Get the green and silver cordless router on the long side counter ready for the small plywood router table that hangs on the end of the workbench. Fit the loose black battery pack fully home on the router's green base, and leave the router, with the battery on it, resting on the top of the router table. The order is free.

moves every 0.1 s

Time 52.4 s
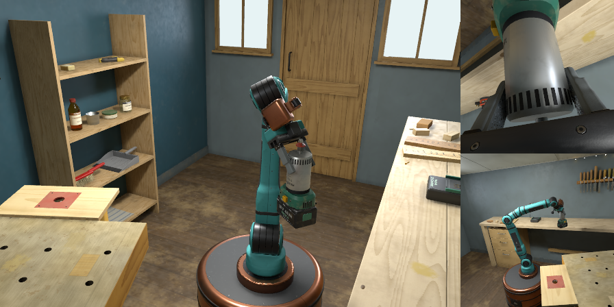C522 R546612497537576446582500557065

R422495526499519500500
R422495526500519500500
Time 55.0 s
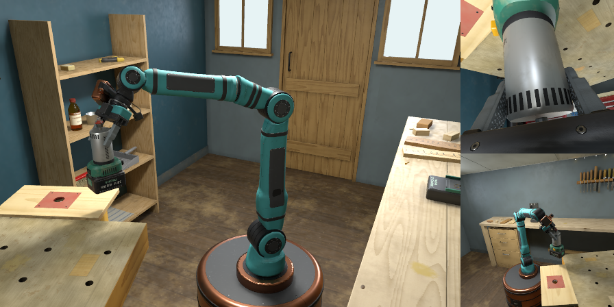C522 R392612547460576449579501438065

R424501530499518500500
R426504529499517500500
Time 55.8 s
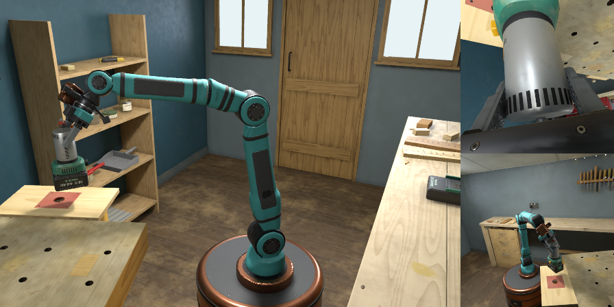C522 R360617558449576460562500422065

hold
hold
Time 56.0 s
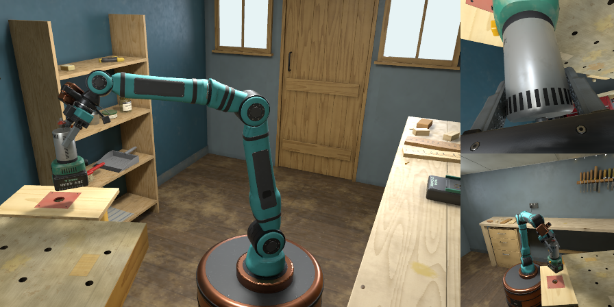C522 R360617558448576460562500421065

R488504505500502500500
R475514509500505500500
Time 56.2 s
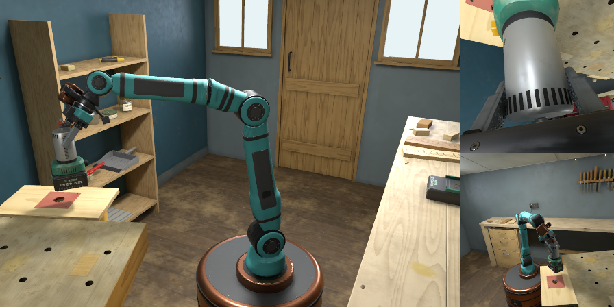C522 R360617558448576460562500421065

R461525513500507500500
R456531514500508501500
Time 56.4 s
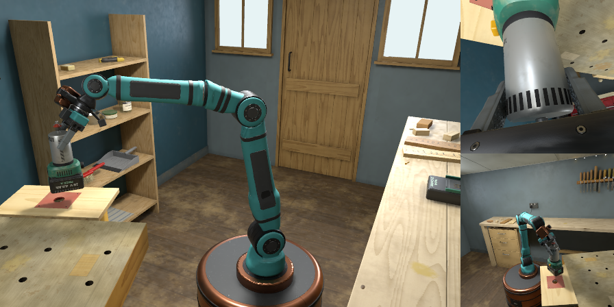C522 R356619559447576461560501420065

R466530512499506500500
R480526509
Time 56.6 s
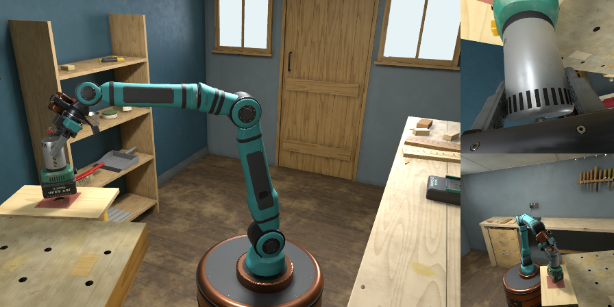C522 R347627562445575464556501417065

R492520505
R499513504500501500500
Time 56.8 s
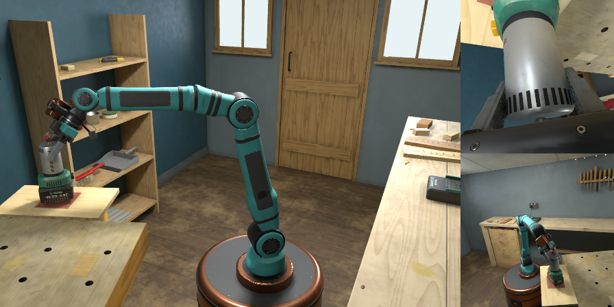C522 R345630562445575464555500416065

R501506502
hold
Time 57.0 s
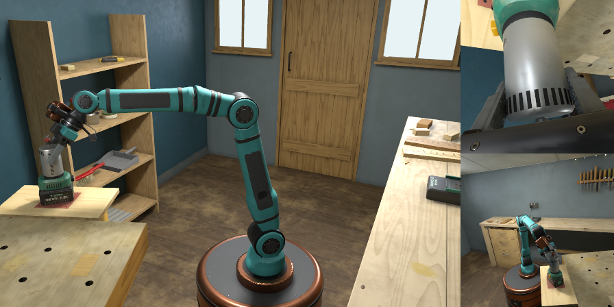C522 R345633562444575465554501416065

hold
hold
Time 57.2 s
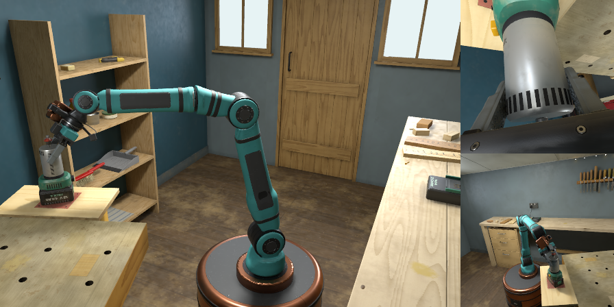C522 R345633562444575465554501416065

hold
R500504502499500500540
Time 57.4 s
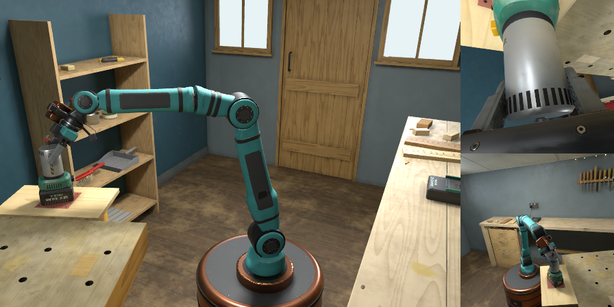C522 R345633562444575465554501416065

R500504502499500500540
R500504501500500500533
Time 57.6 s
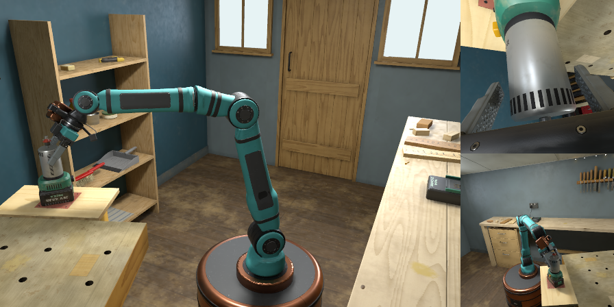C522 R345633563444575465554501416099

hold
R501500500500500500500
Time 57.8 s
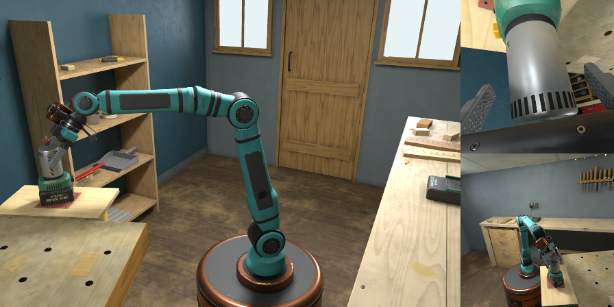C522 R344634563444575465554501416110

hold
R502498502
R508491506
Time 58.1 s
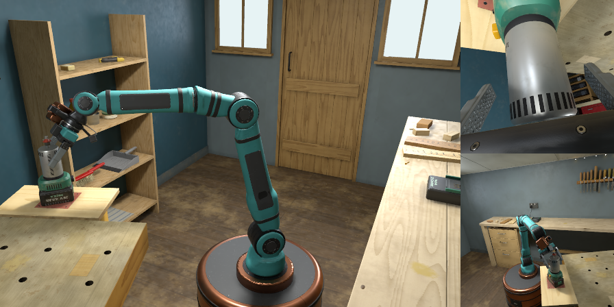C522 R345634562444575465554501416110

R517482512
R528470518
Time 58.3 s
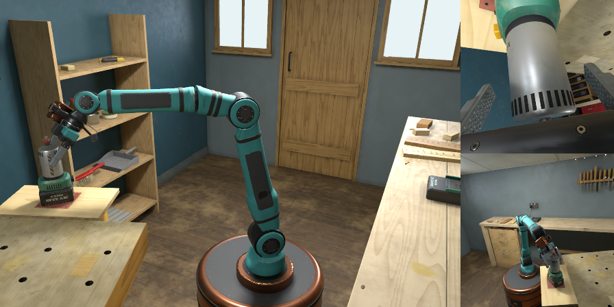C522 R346632563444575465554501416110

R536462523
R539458525
